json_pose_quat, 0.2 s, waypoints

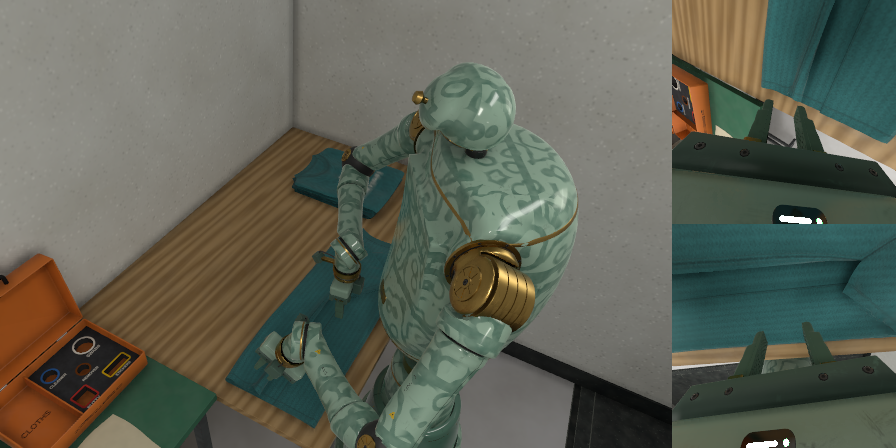R 214 -131 106, 0 0 -100, -36 -93 0, 48. L 403 65 105, 44 -24 -87, -76 42 -50, 30. Base. Camera 324 785 1203, -6 -75 -66, -100 3 6
{"right": {"position": [0.214, -0.131, 0.106], "rotation": [0.001, 0.983, -0.185, 0.001], "gripper": 0.048}, "left": {"position": [0.403, 0.065, 0.105], "rotation": [0.133, -0.493, 0.831, -0.222], "gripper": 0.030}, "base": [0.000, 0.000, 0.000]}

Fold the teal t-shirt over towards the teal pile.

{"right": {"position": [0.214, -0.130, 0.107], "rotation": [0.000, 0.982, -0.190, 0.002]}, "left": {"position": [0.404, 0.030, 0.105], "rotation": [0.125, -0.465, 0.847, -0.225]}, "base": [0.002, 0.005, 0.068]}
